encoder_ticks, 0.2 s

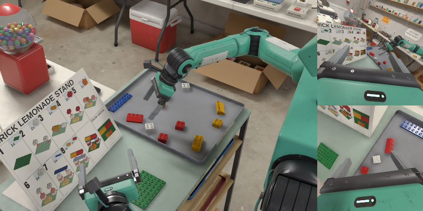R joints 73 44 -74 111 -112 68 30, 619 -112 132, 38 37 -85, 60 -80 -8, 110. L joints -3 59 24 128 -69 45 -18, 501 319 329, 63 -77 -7, -75 -63 21, 110. Torso joints 585. Camera 118 803 1029, 34 -68 -65, -89 -46 1
2879,2546,1205,3307,775,2819,2394,110,2018,2715,2321,3505,1265,2557,1844,110,585

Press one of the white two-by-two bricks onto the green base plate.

2903,2544,1131,3282,766,2815,2399,110,2017,2713,2321,3504,1265,2557,1842,110,586
